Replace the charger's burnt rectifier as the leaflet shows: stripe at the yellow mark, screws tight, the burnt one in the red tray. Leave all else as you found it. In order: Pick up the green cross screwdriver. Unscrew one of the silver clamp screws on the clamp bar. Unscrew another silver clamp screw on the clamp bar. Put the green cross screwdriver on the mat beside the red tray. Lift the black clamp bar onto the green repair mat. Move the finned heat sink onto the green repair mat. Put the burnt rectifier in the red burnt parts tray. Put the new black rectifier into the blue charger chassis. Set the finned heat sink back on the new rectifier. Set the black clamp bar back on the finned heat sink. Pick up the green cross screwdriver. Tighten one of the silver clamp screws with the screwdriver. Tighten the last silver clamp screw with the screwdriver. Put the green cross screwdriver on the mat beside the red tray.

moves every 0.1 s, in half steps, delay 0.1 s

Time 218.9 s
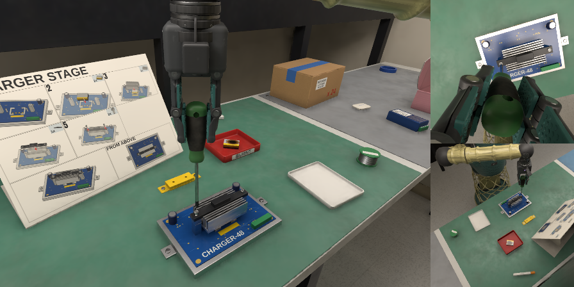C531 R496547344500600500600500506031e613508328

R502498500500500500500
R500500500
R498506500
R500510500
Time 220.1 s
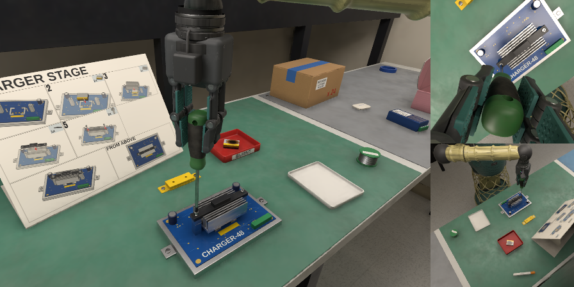C531 R497550344499600500584501445031e616501323

R502508496500612498500e495454460
R500508496498614498500e491452455
R498508494498612498500e487452451
R498508494500612498500e483450449
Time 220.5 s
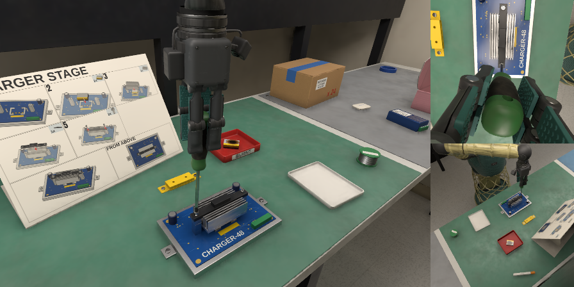C531 R497550343499600499514500401031e614491314

R498508494500614498500e479450447
R496508494498616498500e474452442
R494508496498618498500e466452438
R494508496498618498500e460452433
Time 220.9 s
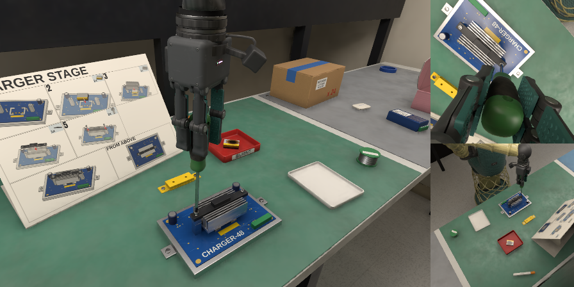C531 R497550342499600500443499418031e612483305

R494508496498618498500e456456431
R494508498498618498500e451460429
R492508499498618498500e445464428
R492508501498618498500e441468428
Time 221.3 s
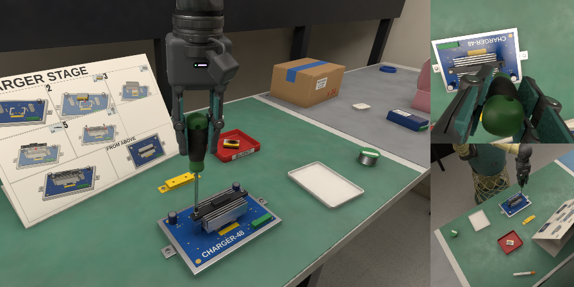C531 R496550342499600500400499493031e604473290

R494508502498618498500e435470424
R496508502500618498500e433476421
R498508504500620496500e429482423
R498508504498618496500
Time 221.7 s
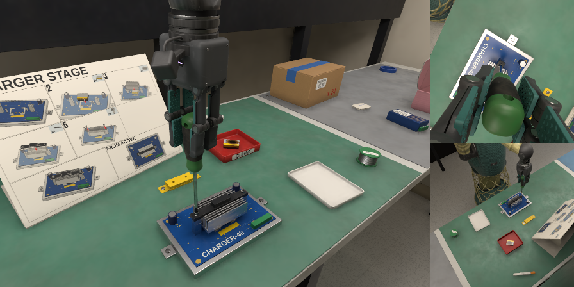C531 R495550342499600500440499580031e588466270

R500508504498618498500
R500510504500616496500e421502429
R500508502500594496500e433506445
R502508502498562496500
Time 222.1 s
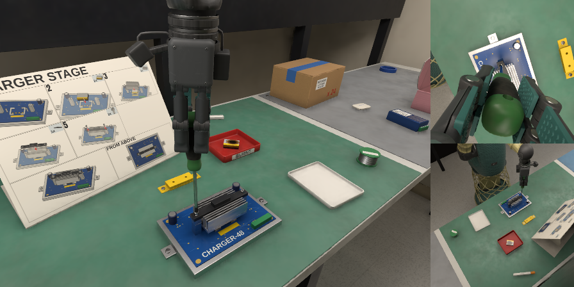C531 R495550343499600500513500599031e576465258

R502508500498534498500
hold
hold
hold
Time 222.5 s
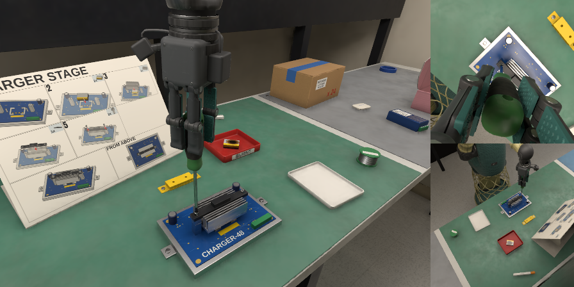C531 R495550344499600500543500590031e570466253

R500508500
R500506500
R500502500500498498500
R500494498500492498500
R500486498500478498500
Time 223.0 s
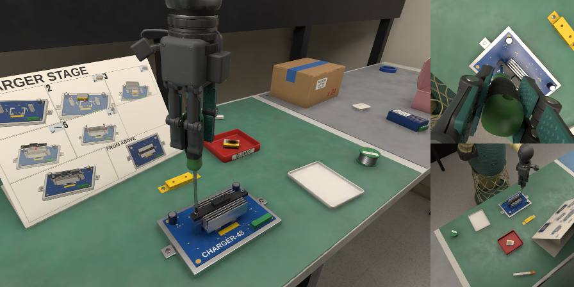C531 R495550344499600500542500591031e570466253

R500486496500446498500
R498492494500414498500e555494550
R500498494500396500500e568498563
R502500494498390502500
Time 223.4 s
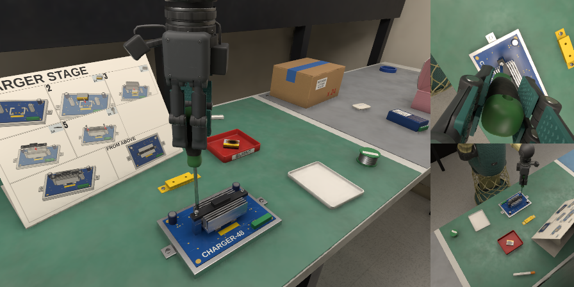C531 R495548343501600500494500600031e581465262

R503498492498388502500e569508571
R502498494500388500500e565514572
R504500496500390500500
R506500496500390500500e559524572
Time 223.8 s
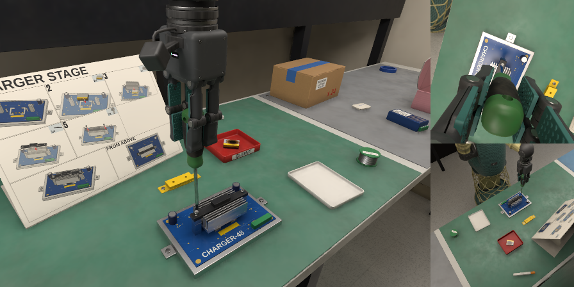C531 R495548341500600500421500561031e595468277

R506498496500388500500
R506500500500388502500e551534572
R506500500500388500500e547540573
R506500502500388500500
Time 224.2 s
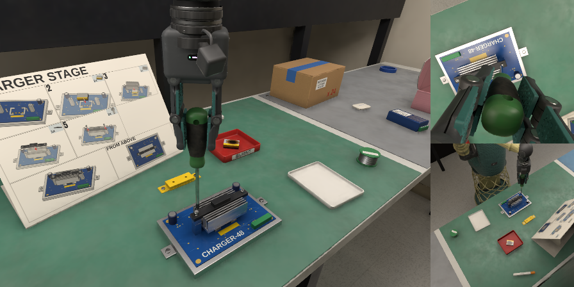C531 R497548341500600500400500491031e604473289

R506500504500388500500
R504500504500390500500e530546564
R502500504500388500500
R502502506500388500500e520550559
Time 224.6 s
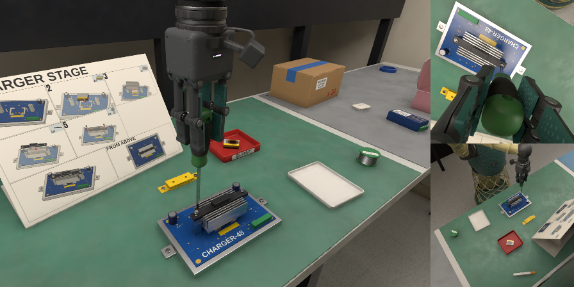C531 R498548342500600500450500413031e613485307

R500500506500388500500
R500500506500388500500e511550551
R498500506500390500500
R496500506500390500500e503548544
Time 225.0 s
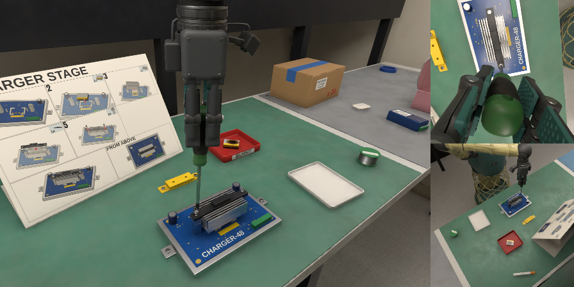C531 R498548344500600500532500405031e615495318

R494500504500390502500
R494500504502392502500e497546538
R494500504502394500500
R494500502500392500500e492542532
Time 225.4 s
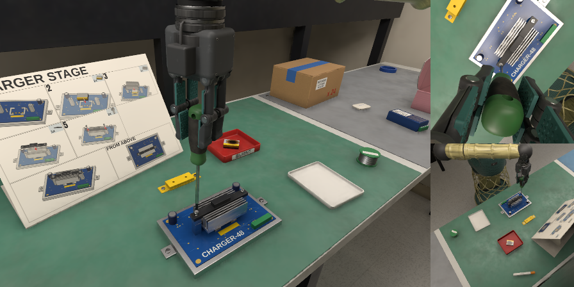C531 R497548345500600500591500460031e615505326

R492500499500392500500
R494500500500392500500e490542529
R494500496500394500500
R492502495500394500500e488538523
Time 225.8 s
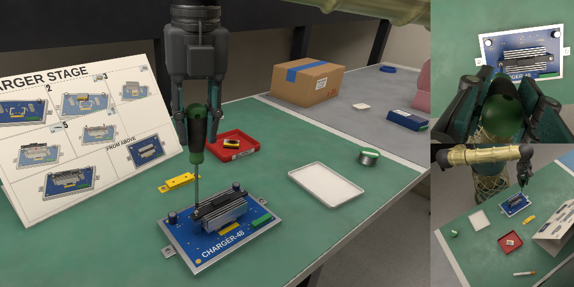C531 R495548345500600499592500539031e613514332

R492500493502392502500e488540523
R494500494502392502500e491538521
R498500496500412500500
R498498496500442500500
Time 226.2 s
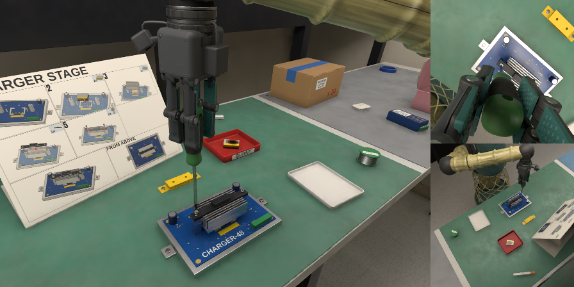C531 R494548344499600500536500593031e611521336

R498500496500470500500
R500500498500488500500e500506504
hold
hold
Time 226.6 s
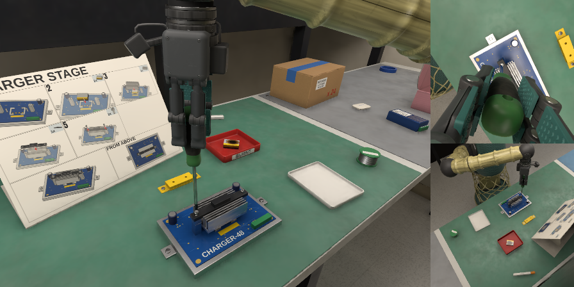C531 R494548343500600500516500599031e610522337

hold
R500502498
R500504500
R500506500
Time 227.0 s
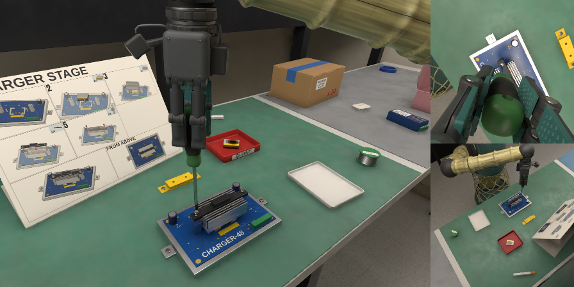C531 R494549343500600500516501599031e610522337

R500508500500504498500
R500512500500520498500
R500514500500540500500e506496498
R504512502500568500500e509486493
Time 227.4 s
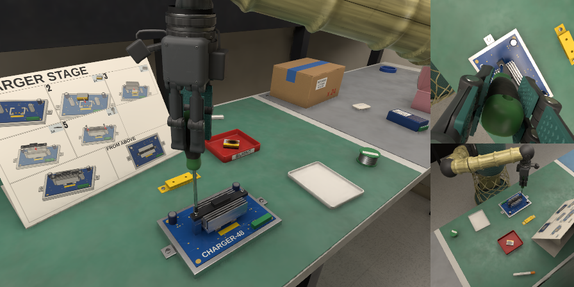C531 R494550344500600500526500596031e611522337

R504512504498594498500e509476487
R504510504498606498500e507470482
R504510500498608496500e507466478
R504510500498608498500e506464476
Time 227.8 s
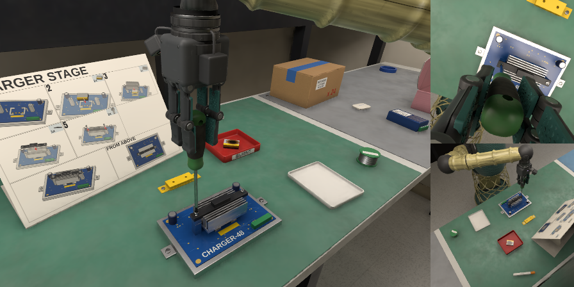C531 R495551344499600500582501557031e613517334

R504510498498608498500e506462474
R502510498498606498500e502462474
R500510498498606496500e500460472
R500510496498608498500e498460470
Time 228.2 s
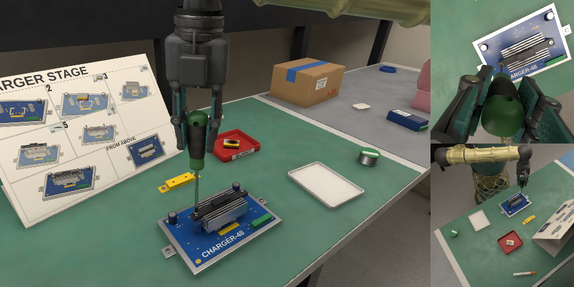C531 R496551344499600500598501479031e615509329

R500510496498608498500e498458468
R500510496498610498500e496458466
R498510498498612498500e492456463
R496510498498612498500e489456459
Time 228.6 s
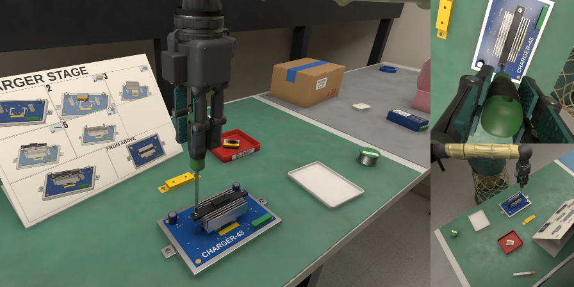C531 R497551343499600500551501414031e615499322

R496510498498612498500e487454455
R496510498500614500500e485454451
R496510498500614500500e483454449
R498510500500614500500e479454447
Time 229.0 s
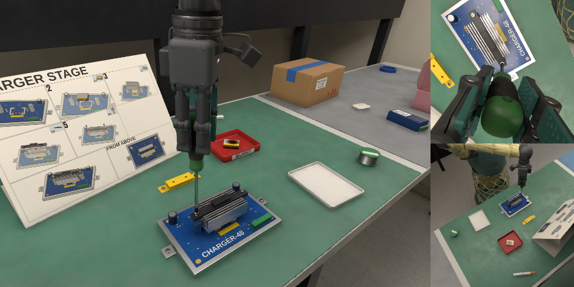C531 R496551343500600500459500409031e611487309

R498510500498612500500e476454444
R498510500500612498500e470456440
R498510500500612498500e464456435
R498510500500614498500e460458433
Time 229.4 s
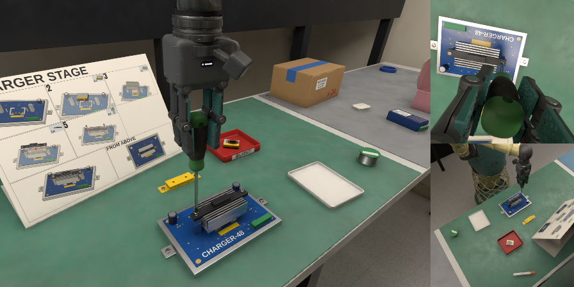C531 R496551343499600499404499471031e606477296

R498510500500614498500e457460429
R498510500500614498500e451464427
R500510500500614496500e445468424
R500510500500614496500e439472424
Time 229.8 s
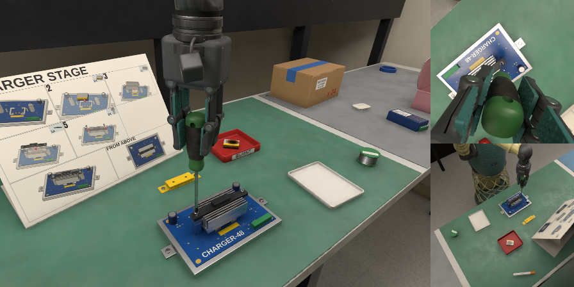C531 R496551343499600500415499553031e597469281

R500510500500614496500e435476424
R500510500498614496500
R500510498498614496500
R500512498500614496500e423494423
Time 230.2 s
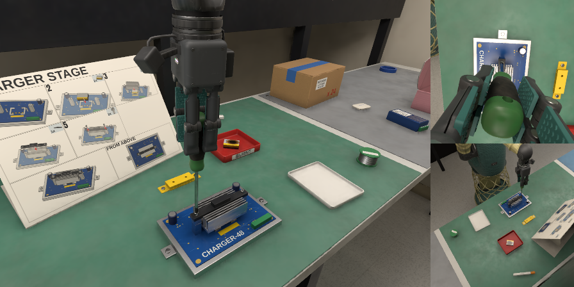C531 R496551343499600499485500599031e584465265

R500512498500610496500e424502431
R500512500498592498500e434506442
R500510500498564498500e451508459
R498510498500534496500e468506476
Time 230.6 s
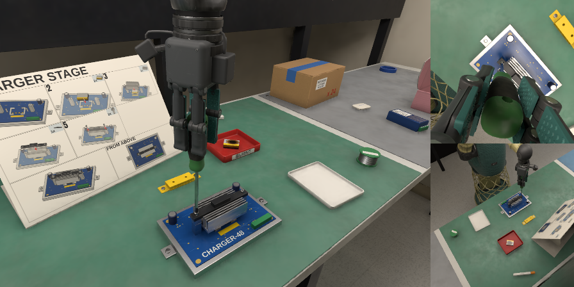C531 R496551343498600500550501587031e572465253

R500510498500514496500
hold
hold
R500508500
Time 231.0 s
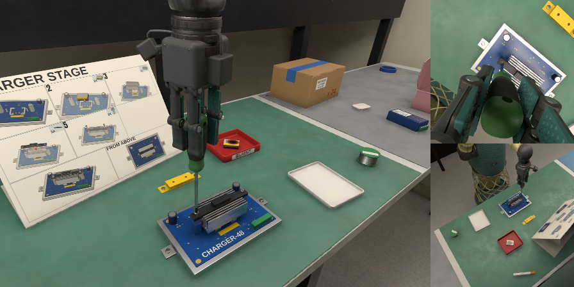C531 R496551343499600500555500584031e570465252

R500504500500498498500
R500496498500492498500
R500488498500478498500
R500488498500446498500
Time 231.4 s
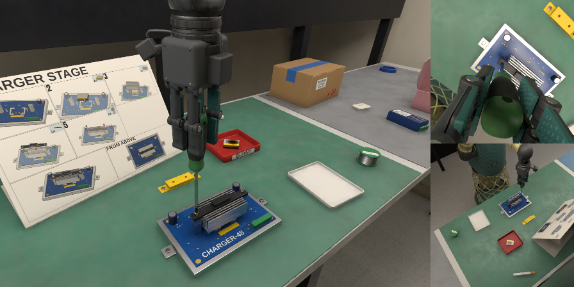C531 R496550343500600500548500588031e571465252

R500494498500414498500e557494554
R500498500500396500500
R502498500498390502500
R500498498498388502500e569510575
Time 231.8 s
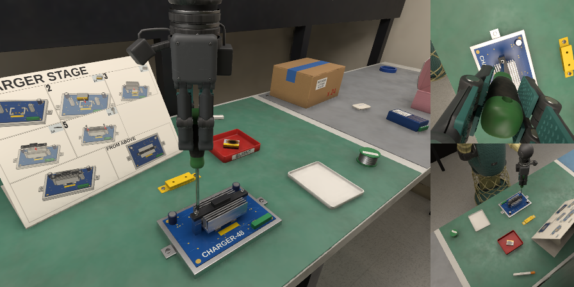C531 R496549343500600500487500599031e581465261

R500498498500390500500e565516576
R500500500500388500500
R500500500500388500500e555526574
R500498498500388500500
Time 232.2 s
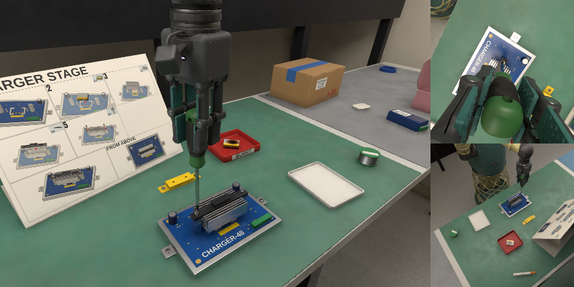C531 R496549343500600500411500546031e597469281

R502498498500390500500e547534571
R502500500500388502500
R502502502500388502500
R500500502500388500500e532544566
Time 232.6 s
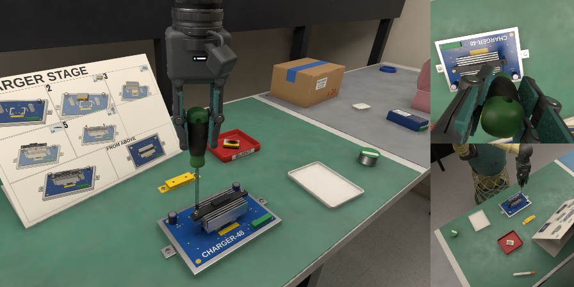C531 R497549343499600500403500474031e605475293

R500500500500388498500
R500500500500388500500e522548562
R500500500500388500500
R500500502500388500500e516548555
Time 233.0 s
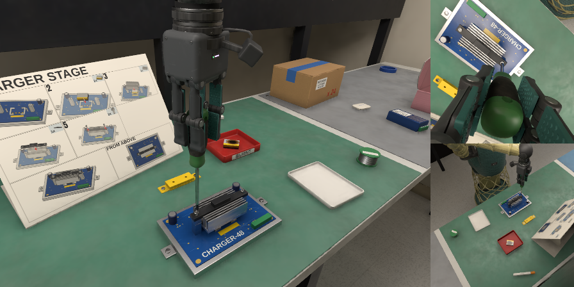C531 R497549343500600500457500410031e611484306

R498500502500388500500
R498500502500388500500e509548547
R498500500500390500500
R498500500500388502500e505548542
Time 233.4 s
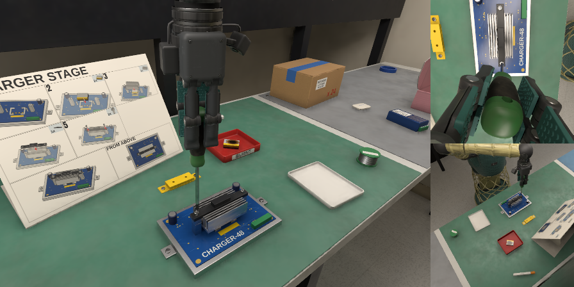C531 R497549343500600500548500412031e614497319

R498500500500388502500
R498502500502390500500e500546536
R498500500502392500500
R498500500500392500500e496542532
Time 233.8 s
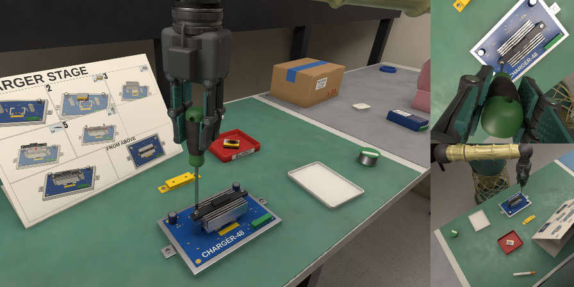C531 R496549344500600500598500478031e614507327

R498500498500394500500
R498502498500394500500e492540528
R498500498500392500500
R498500500500392500500e490540523
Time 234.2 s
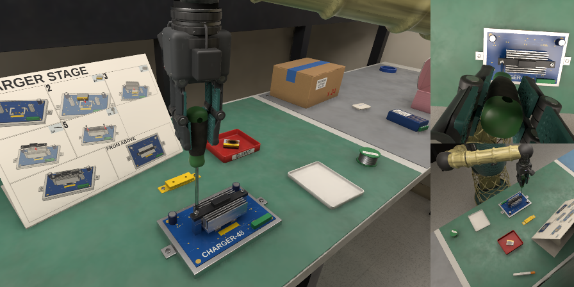C531 R496549343500600500588500547031e614513332

R498500498502394500500
R498500498502414500500e493532518
R498498498500446500500
R500500498498472500500
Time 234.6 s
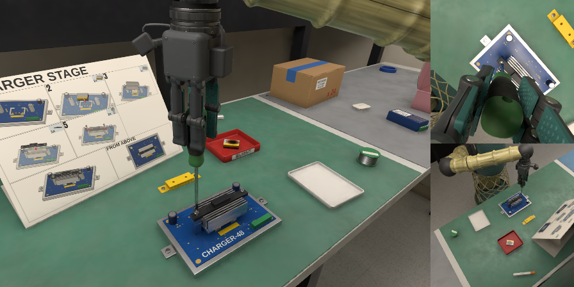C531 R496549343500600500534500594031e612522337

R500500498500490500500
hold
hold
R498500500
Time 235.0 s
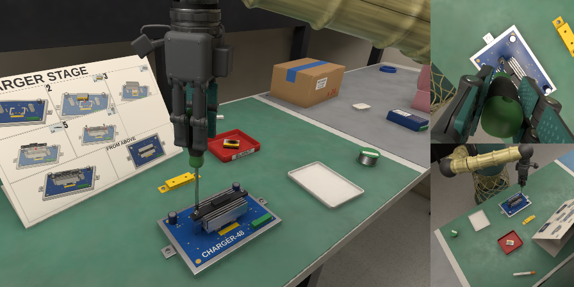C531 R496549343500600500530500595031e612522337

R498502500
R498504500
R500506500500502500500
R500510500500520500500
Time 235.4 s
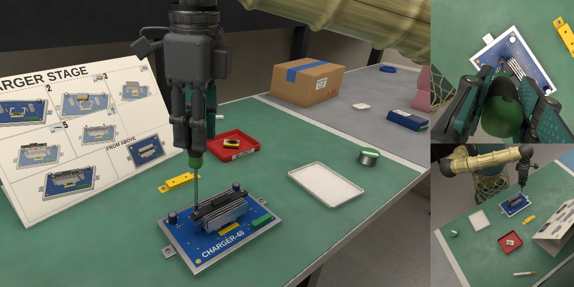C531 R495550343500600500531500595031e612523337

R500512500500544500500e506494496
R500510500500572500500e509482491
R500510500500596498500e507472484
R500508502498606498500e505468480
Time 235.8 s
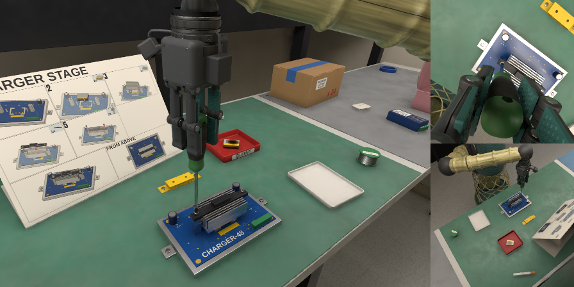C531 R496551343499600500566501575031e613520336

R500508502498606498500e505466478
R500508500500606498500e506462476
R500508500500608498500e504460474
R500508500500608498500e502460472
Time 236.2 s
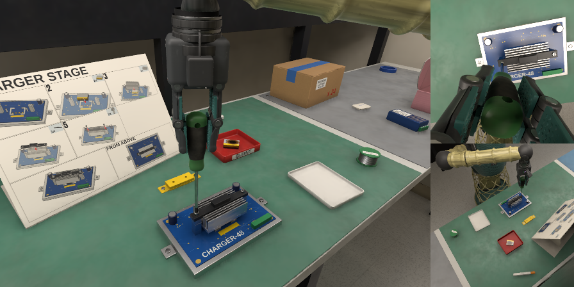C531 R496551343499600500600501494031e615510330

R500508500500608498500e500460470
R500508500500608498500e500458468
R500508500500610498500e498456466
R500508500500614498500e497454462
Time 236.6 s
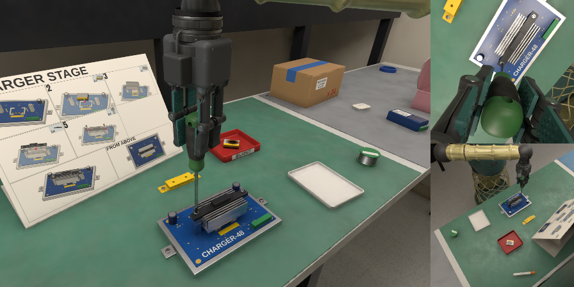C531 R496551343499600500572500430031e615504325

R500508498500614498500e493454457
R500508498500612498500e491452455
R500508498500612498500e487452453
R500508498498612498500e483452451
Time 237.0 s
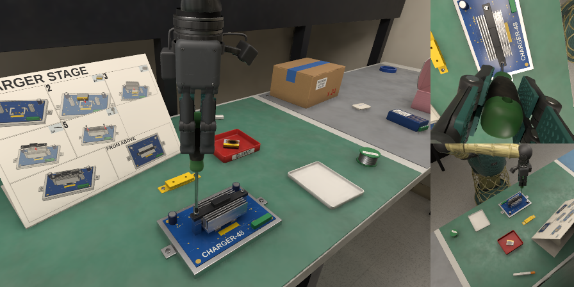C531 R496551343499600500495500400031e614493316

R498508498498616498500e478452444
R498508498498616496500e472452442
R498508498498616496500e468452438
R498508498498618498500e464452434
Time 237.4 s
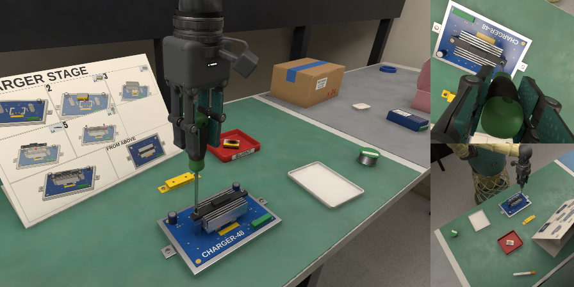C531 R496551343499600500420499440031e610483305

R498508498500618498500e460456431
R498508498498620496500e453458429
R496508498498620496500e447462426
R496508498498618496500e443466424
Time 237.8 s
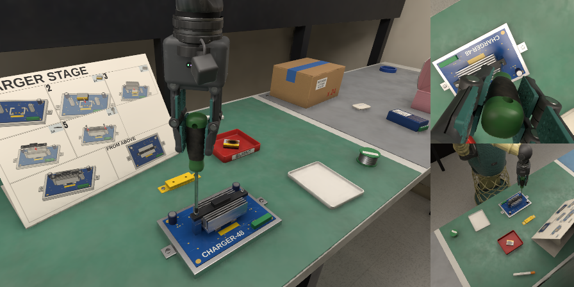C531 R496551343499600500403499525031e603473290

R498508500500618498500e439470422
R500508500500618498500e435476422
R500508500498618496500e429482421
R498508500498618496500e423488421
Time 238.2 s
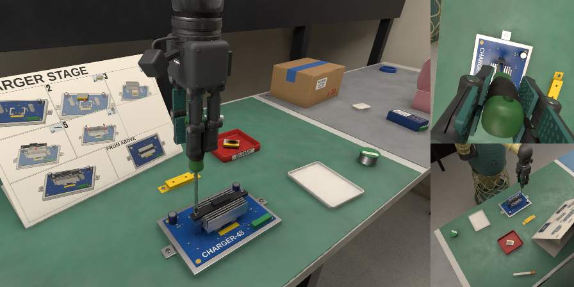C531 R496551343498600500469500595031e588466270

R498508500498616496500e421494423
R500508500500612496500e421500427
R500508498500584496500
R500508498500552498500
